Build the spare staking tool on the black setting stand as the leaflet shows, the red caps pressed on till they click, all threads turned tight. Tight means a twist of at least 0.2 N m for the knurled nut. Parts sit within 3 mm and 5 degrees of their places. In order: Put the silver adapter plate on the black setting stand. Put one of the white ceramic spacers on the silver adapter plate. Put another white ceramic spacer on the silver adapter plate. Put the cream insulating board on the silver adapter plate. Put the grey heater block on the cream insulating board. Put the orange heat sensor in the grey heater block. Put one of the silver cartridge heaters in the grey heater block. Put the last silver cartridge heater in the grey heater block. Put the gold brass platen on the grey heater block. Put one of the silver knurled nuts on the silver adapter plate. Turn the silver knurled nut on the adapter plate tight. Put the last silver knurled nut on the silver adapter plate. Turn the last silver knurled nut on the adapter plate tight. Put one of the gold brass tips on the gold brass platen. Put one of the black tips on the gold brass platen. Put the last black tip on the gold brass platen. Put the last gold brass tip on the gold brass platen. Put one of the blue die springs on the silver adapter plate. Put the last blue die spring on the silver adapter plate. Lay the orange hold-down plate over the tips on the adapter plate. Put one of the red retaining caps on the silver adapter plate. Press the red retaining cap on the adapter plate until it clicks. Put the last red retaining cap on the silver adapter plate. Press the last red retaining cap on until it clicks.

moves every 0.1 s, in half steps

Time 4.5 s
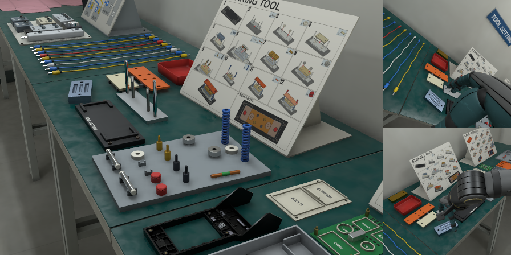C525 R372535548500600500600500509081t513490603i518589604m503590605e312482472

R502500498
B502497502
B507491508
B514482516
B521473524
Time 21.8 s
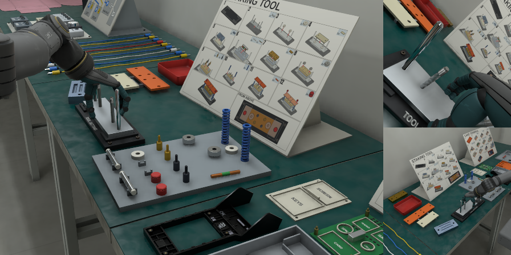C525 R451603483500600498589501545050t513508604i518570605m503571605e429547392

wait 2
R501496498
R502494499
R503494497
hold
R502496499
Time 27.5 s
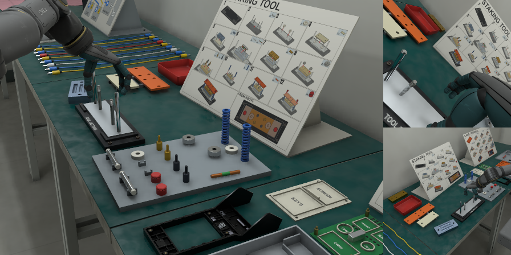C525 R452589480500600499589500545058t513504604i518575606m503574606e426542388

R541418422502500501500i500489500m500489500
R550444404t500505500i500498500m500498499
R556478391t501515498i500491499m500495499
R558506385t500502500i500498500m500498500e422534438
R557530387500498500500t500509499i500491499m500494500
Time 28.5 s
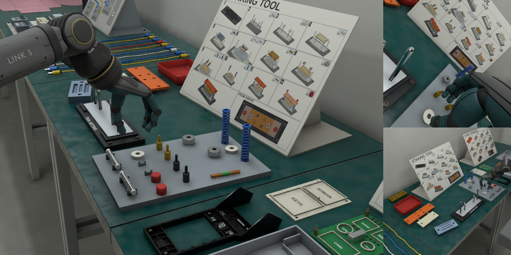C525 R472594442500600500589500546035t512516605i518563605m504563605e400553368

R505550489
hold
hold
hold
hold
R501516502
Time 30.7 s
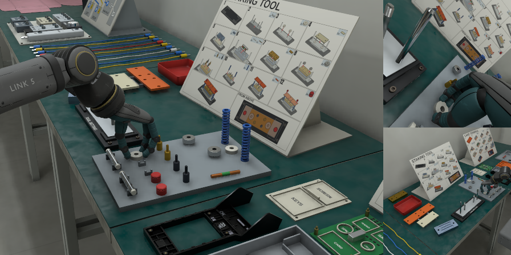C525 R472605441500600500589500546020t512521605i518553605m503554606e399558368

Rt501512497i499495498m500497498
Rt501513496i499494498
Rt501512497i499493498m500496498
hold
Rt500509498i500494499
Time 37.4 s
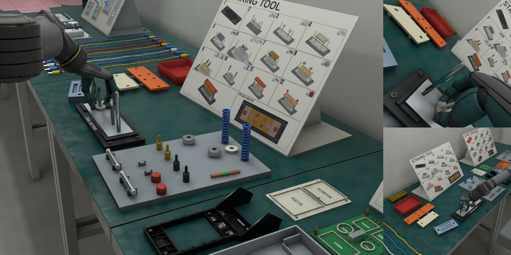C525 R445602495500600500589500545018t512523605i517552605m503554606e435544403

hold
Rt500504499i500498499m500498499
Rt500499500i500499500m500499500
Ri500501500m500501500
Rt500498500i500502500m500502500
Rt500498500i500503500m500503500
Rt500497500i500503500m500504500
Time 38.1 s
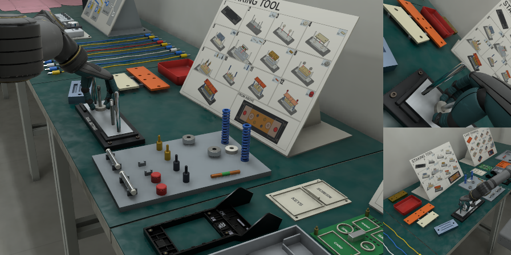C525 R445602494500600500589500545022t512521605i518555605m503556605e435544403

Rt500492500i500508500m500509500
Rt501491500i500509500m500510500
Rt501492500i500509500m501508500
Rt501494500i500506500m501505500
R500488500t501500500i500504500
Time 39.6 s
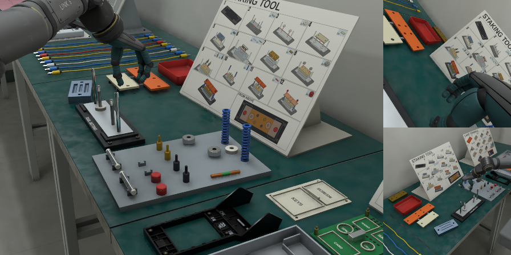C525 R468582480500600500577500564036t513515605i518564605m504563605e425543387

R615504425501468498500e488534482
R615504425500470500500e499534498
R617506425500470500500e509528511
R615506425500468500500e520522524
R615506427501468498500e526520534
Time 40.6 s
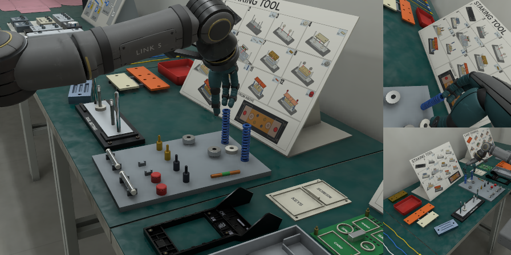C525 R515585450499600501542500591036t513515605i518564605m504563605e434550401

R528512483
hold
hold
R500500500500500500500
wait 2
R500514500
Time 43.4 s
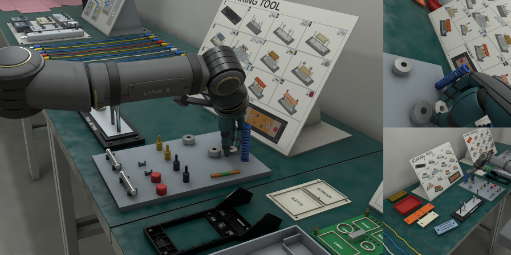C525 R518605448500600500539500592021t513520605i518553606m503553606e435557405

Rt500512497i500495498m500496498
Rt501515496i500493497m500495498
Ri500492497
Rt501513497m501494498
Rt501512497
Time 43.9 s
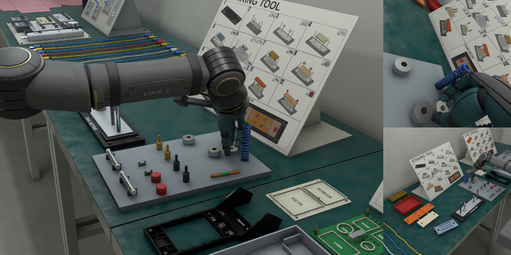C525 R518605448500600500539500592018t513522604i518553605m503553605e435557405

hold
hold
R500478500e500498500
R500454500
R498416501t501511497i499494498m500495498
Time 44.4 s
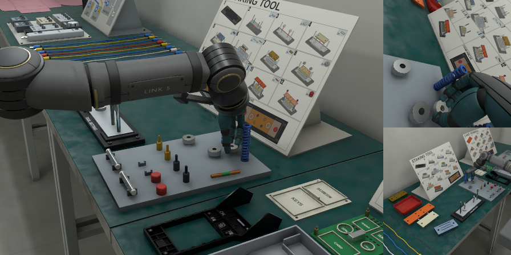C525 R518604448500600500539500592018t513522605i518552605m504553606e435557405

R493394502500502500500t501509498i499495499
R471396513500510500500
R443414523500518500500e467478432
R413444535500528500500
R392464544502534501500t500511498i500494498
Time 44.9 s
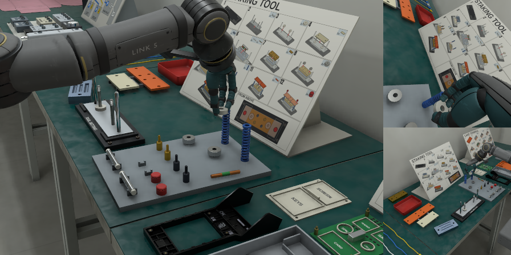C525 R511583451501600499547500588018t513522605i518553606m503553605e431550395

R377478550501538502500t500512497i500493498
R373482551501540502500e446480433
R372486553501540502500t501513497m500494498e454478449
R375488552502540501500
R376490554502540501500
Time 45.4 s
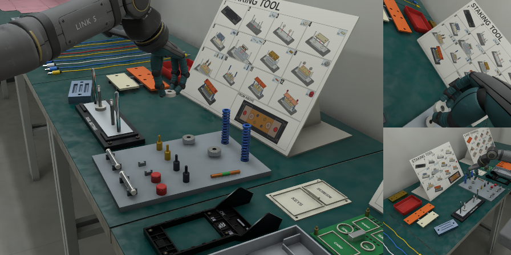C525 R485579461501600499570500571018t513522605i518552605m503553606e420546381

R377496552501540502500
R379506553501540502500e495470496
R384520548501536502500
R410534537502528501500
R441542525502520501500
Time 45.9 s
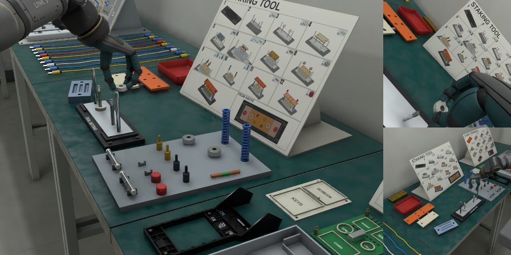C525 R462581471500600500586500551018t513522605i518552605m503553606e418539380

R471532513
R488518507
R498506501499500502500t501509498i499495498m501495498
hold
hold
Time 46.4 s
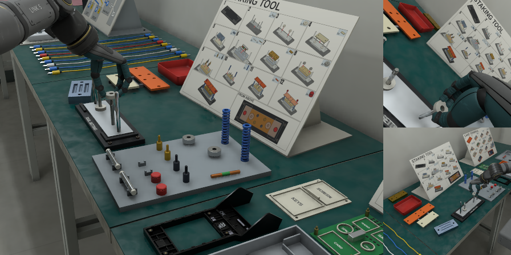C525 R456586473500600500589500546018t513522605i518553605m504553606e419539381

hold
R500502500
R499506502500502500500
R499510502
R499512502
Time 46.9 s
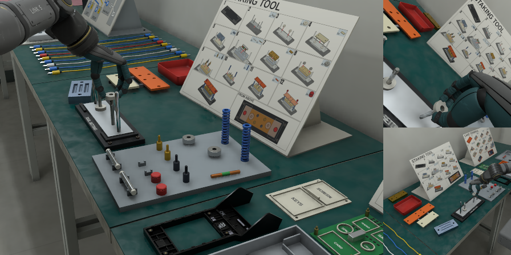C525 R456587473500600500589500545018t514522605i518553605m504553606e420539381

R500512500
R500510500
R500510500
R500510500
R500508500
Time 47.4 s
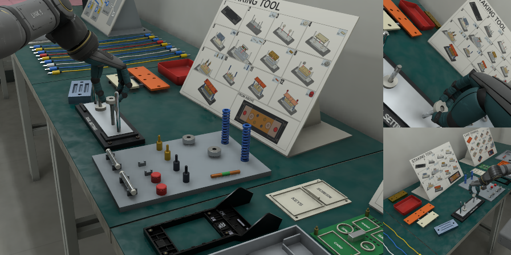C525 R456589473500600500589500545018t514522605i518553605m504553606e420540381

hold
hold
hold
R500520500
R502538501
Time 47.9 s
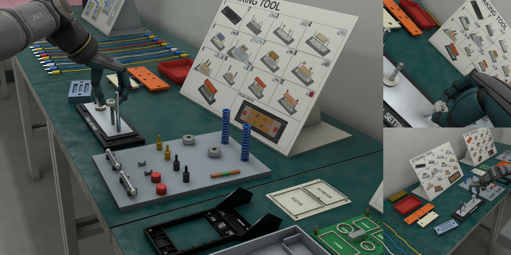C525 R456591473500600500589500545018t514522605i518553605m504553606e420540381

R502556501
R500560500e505526504
R500552500e504526501
R500538500
R500522500
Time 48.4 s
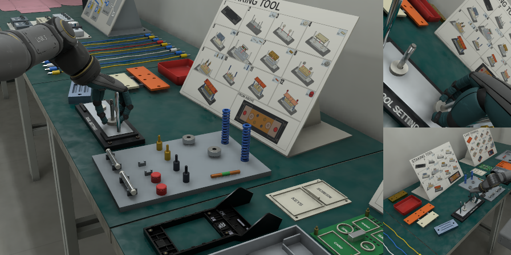C525 R456602473500600500589500545018t514522605i518553605m504553605e421545382

hold
hold
Rt500510498m500495498
Rt501512497i500494498
Rt501513497i500493498m500494498
R502500501
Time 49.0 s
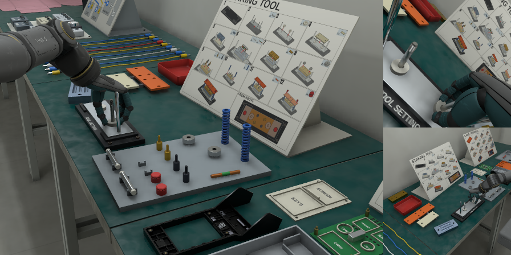C525 R456602473500600500589500545018t513522605i518552605m504553605e421545382

hold
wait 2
R500500500t500508498i499496499m500497498
Rt500501500i500499500m500499500
Rt500499500i500501500m500501500
Rt500498500i500501500m500501500
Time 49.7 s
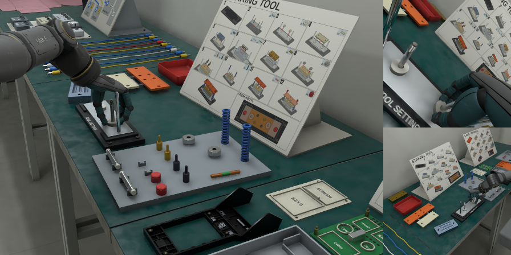C525 R456602473500600500589500545020t513520605i518553605m503553606e421545382

Rt500498500i500502500m500502500
Rt500498500i500503500m500503500
Rt500493500i500508500m500510500
Rt500492500i500508500m500509500
Rt499493499
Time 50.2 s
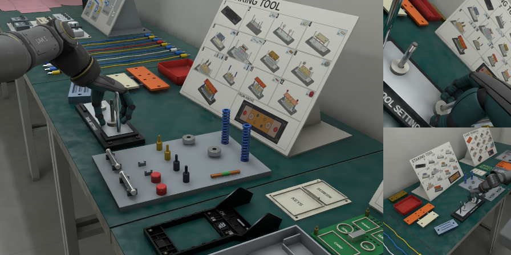C525 R456602473500600500589500545033t513515605i518560605m503561605e421545382

Rt499498500m500503500
Rt500502500
Rt500503500
R502492501
R501474502
R500448506t500501500
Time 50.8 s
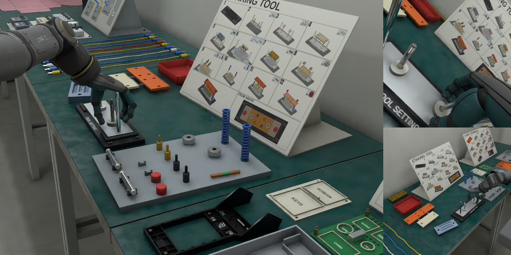C525 R456601473500600500589500545036t513515605i518563605m503564605e421544382

R499418516m500499500
R498400535t500496500i499505500m500504500e521462529
R495400561t500490500i499511500m500510500e539460553
R494416586t500488500i500513500m500512500e555466578
R492442608i500509500e563468601
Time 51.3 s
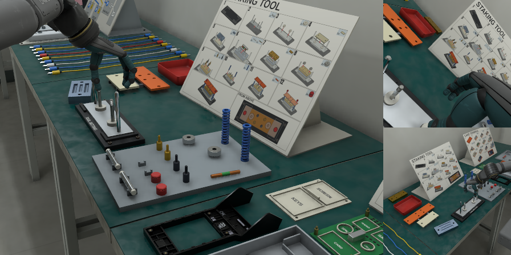C525 R456582482500600500589500545052t513507605i518572606m503572606e426537389

R491468620t500495500e561476615
R488492628e553482626
R488510628m500501500e544492629
R490522628e534500628
R491530626e524510627
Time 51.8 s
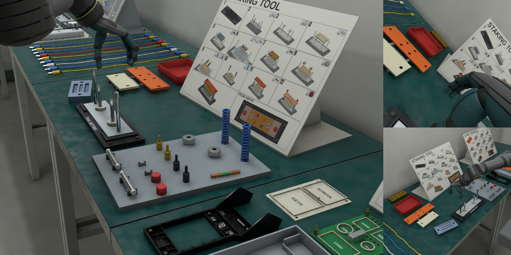C525 R453580508499600500589501545061t513502605i518576606m503576605e437533416

R491536626501498498500e513518629
R489540626
R489542624
R491546620
R492554614e476534612
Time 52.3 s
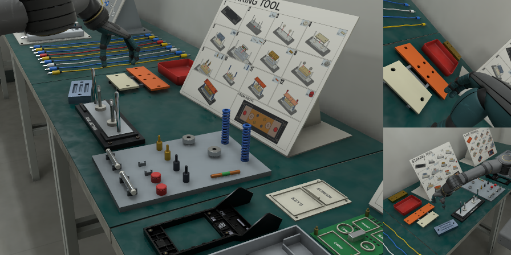C525 R451588535500600499589501546061t513502605i518576606m503576605e437537443

R492560602e473544602
R495562576
R497554545
R500536521
hold
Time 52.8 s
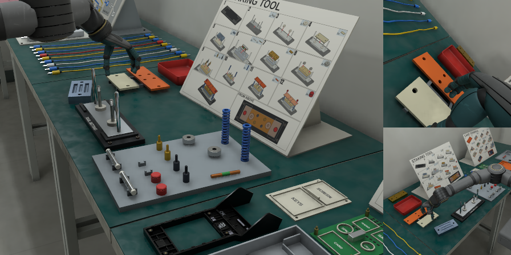C525 R449600550500600499589501546061t513502605i518576606m503576605e433544458

R502504501
hold
hold
R502512499t500501500
R502524499t500507500i500496500m500497500
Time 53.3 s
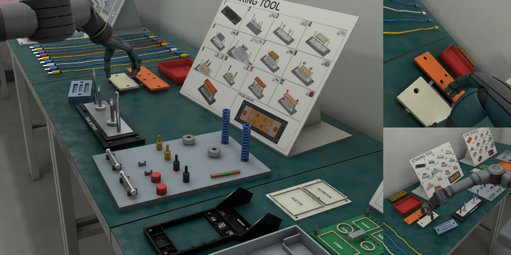C525 R450601550500600500589500546061t513503605i518576606m503576605e433544458

R502534501502502501500t500503500i500499500m500499500
R500532500t500499500
R501522498i500502500m500501500
R501510498500500500500
hold
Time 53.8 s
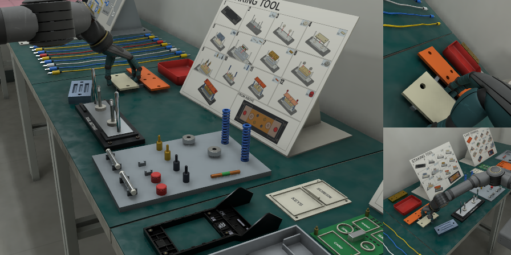C525 R450606550500600500589500545059t513503605i518576606m503575605e432546458

Rt500502500i500498500m500497500
Rt500504500i500496500m500495500
hold
Rt500504500i500496500m500495500
Rt500499500i500496500m500499500
Rt500502500i500499500
Rt500510500i500496500m500497500
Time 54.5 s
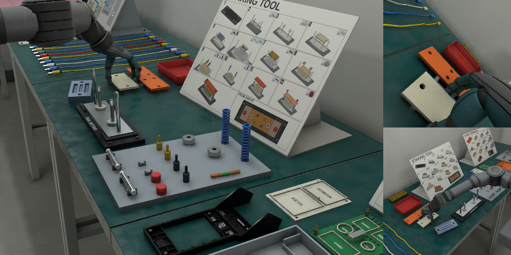C525 R450606550500600500589500545054t513505605i518571606m503572605e432546458

Rt501518498i500492499m500495499
Rt501519498i500490499m500494499
Rt501518498i500488499m500492499
Ri500487499m500491499
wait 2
R502474492
R501448482e509482482
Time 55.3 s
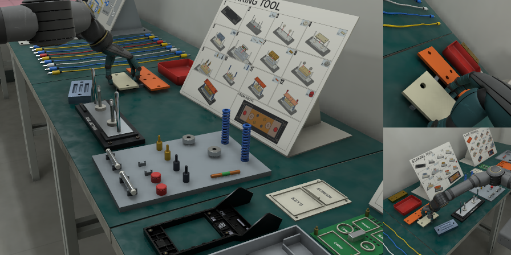C525 R450605550500600500589500545051t513508605i518571605m503571605e432546458

R503420455
R500410427
R501410401
R503418382e523452384
R501430371e515462373
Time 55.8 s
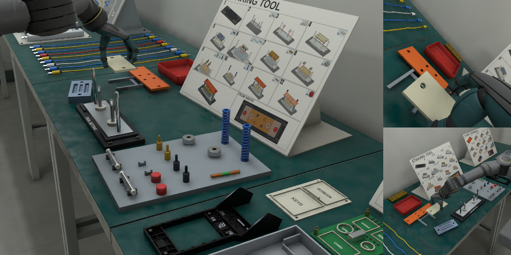C525 R450587533500600501589499545051t513508605i518571605m503571605e437537443

R501438365e506470369
R500446363e495476363
R500452361e484480360
R501462359e472490359
R501474357e460500357
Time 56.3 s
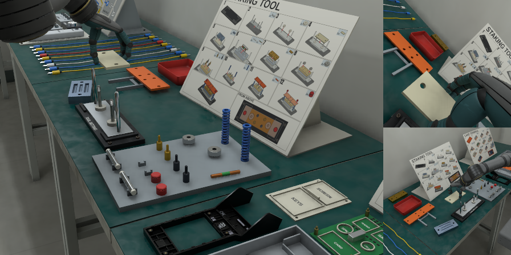C525 R450577504500600501589499545051t513508605i518571605m503571605e436532414

R502502363498498501500e450514363
R500530375e444526376
R501552411e456530415
R501560446e473528451
R500546477
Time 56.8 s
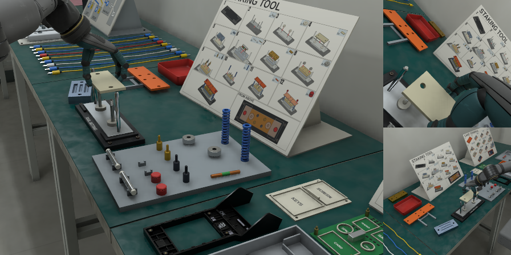C525 R451585484500600500589500546051t513508605i518571605m503571605e427537391

hold
hold
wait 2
R500500500
R502504501500502500500
R501510502498502499500
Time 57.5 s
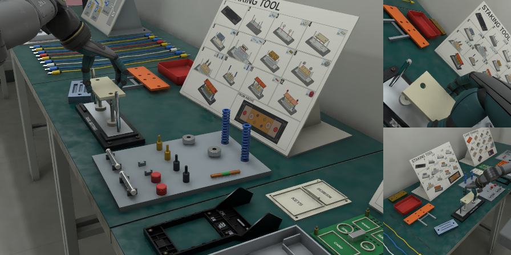C525 R450587483500600500589500546051t513508605i518571605m503571605e427538390

R501512502
R501512502498502499500
R502510501
R500510500
R500510500
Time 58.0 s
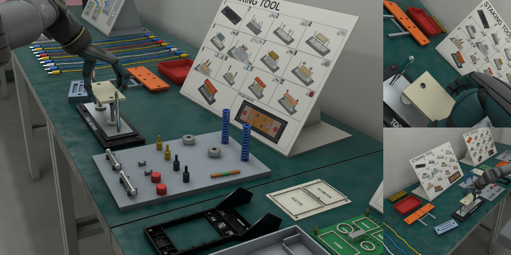C525 R451589483500600499589500545051t513508605i518571605m503571605e428538391

R500510500
R500508500
R500506500
hold
hold
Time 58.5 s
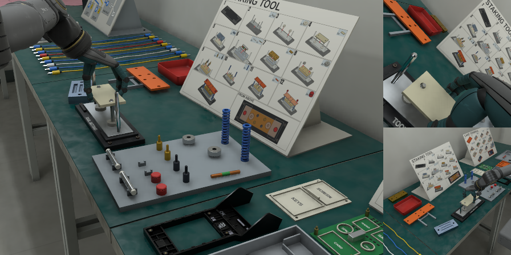C525 R451591483500600499589500545051t513508605i518571605m503571605e428538391

hold
R502516501
R502532501
R500544500
R500546500
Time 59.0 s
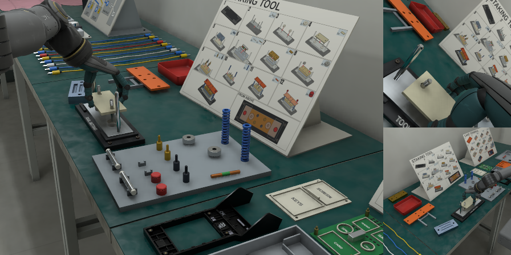C525 R451595483500600499589500545051t513508605i518571605m503571605e428539392

R500538500
R500530500t501514499i499491500m501494500e503518503
R501518498t500505500i500497500m500498500
Rt500499500i500501500m500501500
Rt500499500i500501500
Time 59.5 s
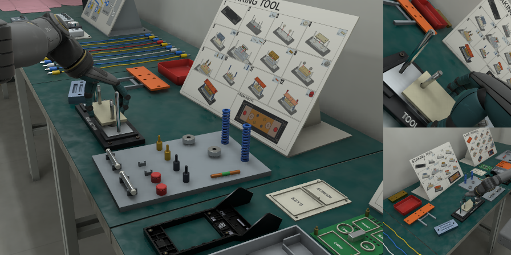C525 R451601483500600499589500545054t513506605i518572605m504572605e429542392

Rt500498500i500502500m500502500
Rt500498500i500502500m500502500
Rt500496500i500504500m500504500
hold
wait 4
R499476502
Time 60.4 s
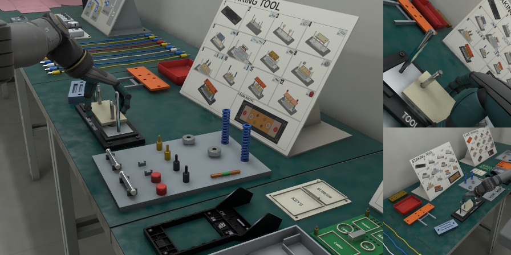C525 R451601483500600499589500545062t513502605i518577605m503577605e429542392

R498448506
R494414515500502500500
R486394527500504500500t500499500i500501500m500501500e511462528
R472394552500510500500e527460558
R460408576500514500500m500501500
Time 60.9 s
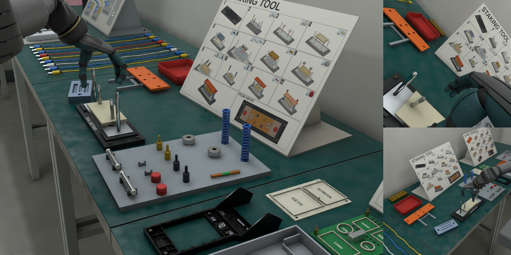C525 R449585487500600499591500542064t513501605i518577605m503577605e430536396

R449438600502518501500
R441468612502518501500e537466646
R437498619502520501500e528478658
R436518621500520500500e516494663
R437536617501522498500
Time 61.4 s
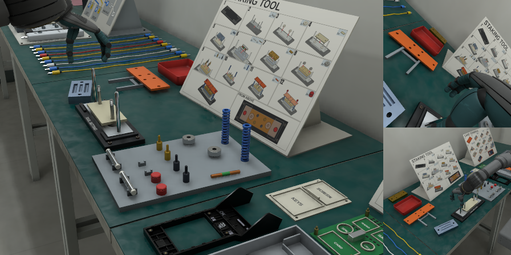C525 R435579513500600499596501528064t513501605i518577605m503578605e437529426

R439550611502520499500
R447570597502518499500e481528630
R457588579502514501500e480542607
R472592552e486546571
R483582529e492542541
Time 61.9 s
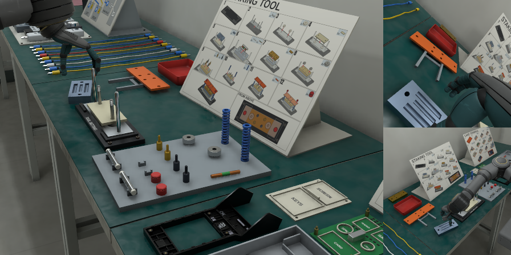C525 R425595531500600500599500517064t513501605i518577605m503578605e434535452

R495554509e497526518
hold
R501508498
R501500498
hold
hold
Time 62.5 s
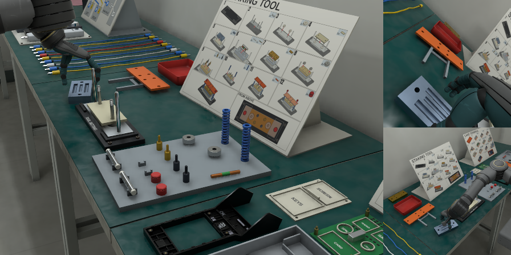C525 R425600531500600500599500517064t513501605i518577605m503578605e433538455

R500514500500502500500
R500528500
R500538500
R501534498
R501524498
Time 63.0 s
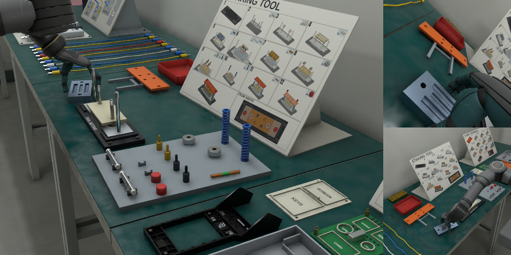C525 R425606531500600500599500516064t513501605i518577605m503578605e433540456

hold
hold
Rt500502500i500498500m500497500
Rt500504500i500496500m500495500
Ri500496500m500495500
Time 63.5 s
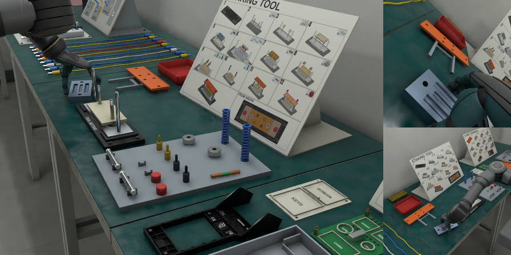C525 R425607531500600500599500516059t513503605i518575605m503575605e433541456

Rt500504500i500495500m500495500
Rt500504500i500495500m500495500
Rt500504500m500499500
Rt500504500i500501500m500501500
Rt500509500i499494500m500497500
Rt501519498i499487499m500492499
Rt501527496i499480498m500488498
hold
Rt502527495i500480497m500488498
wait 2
R501472498
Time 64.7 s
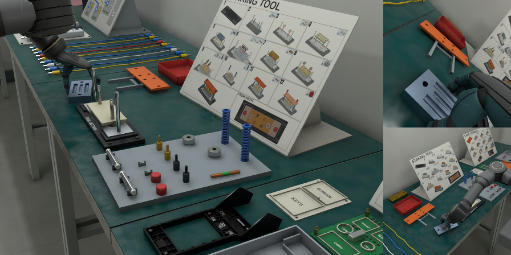C525 R425607531500600500599500516050t513508605i518570605m503571605e433541456

R501444496e503482488
R505406491e504464478
R509382482500498500500e505452468
R520370466501494498500e509446446
R528374448501490498500
